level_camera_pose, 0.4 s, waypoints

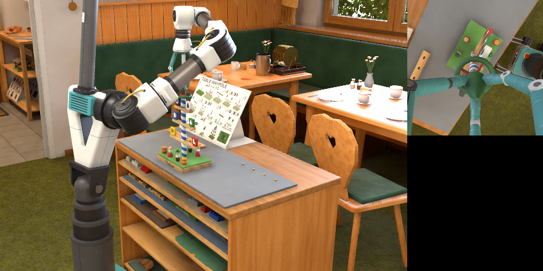R -89 513 2148, -2 100 -1, -82 -2 -58, 23, tips 0 -18 198, 16 9 199, -14 9 199. Base. Camera 1628, 0 32 95, 100 0 0
R478628787498600499418498442023t500500500i500500500m500500500 B500500500

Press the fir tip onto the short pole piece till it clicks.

R478628787498600499418498442029t500496500i503502500m497502500
